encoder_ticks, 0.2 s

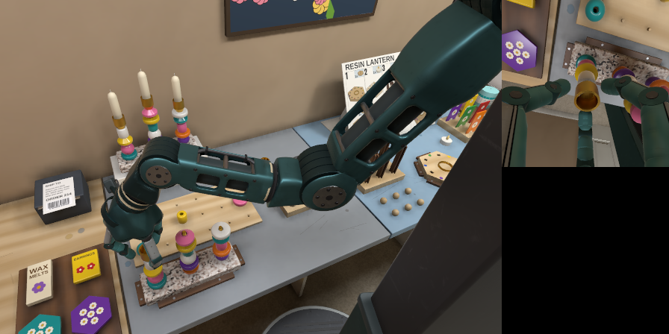R joints -87 21 84 7 -66 170, 90 485 157, 0 -1 -100, 12 -99 1, 42, tips 0 -29 152, 26 15 152, -25 15 153. Torso joints 827. Base. Camera -283 315 730, 73 -7 -68, -7 -100 3
1054,2288,3000,2124,1299,3983,42,0,-29,152,26,15,152,-25,15,153,827,0,0,2048

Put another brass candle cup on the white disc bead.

1054,2288,3002,2123,1296,3984,42,0,-29,152,25,15,153,-25,14,153,827,0,0,2048
